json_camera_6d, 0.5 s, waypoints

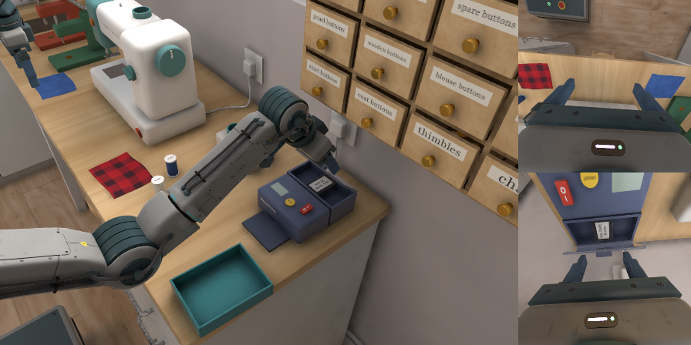R 135 -30 900, 44 38 81, -61 -54 58, 68. L -587 -254 1056, 0 73 68, -60 -54 58, 110. Camera 729, 0 -73 -68
{"right": {"position": [0.135, -0.030, 0.900], "rotation": [-0.661, 0.750, 0.011, -0.605, -0.542, 0.583], "gripper": 0.068}, "left": {"position": [-0.587, -0.254, 1.056], "rotation": [-0.796, 0.414, -0.440, -0.605, -0.543, 0.583], "gripper": 0.110}}

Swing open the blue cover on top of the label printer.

{"right": {"position": [0.097, -0.005, 0.885], "rotation": [-0.588, 0.797, 0.134, -0.605, -0.544, 0.582], "gripper": 0.068}, "left": {"position": [-0.587, -0.254, 1.056], "rotation": [-0.796, 0.415, -0.439, -0.605, -0.544, 0.582], "gripper": 0.110}}
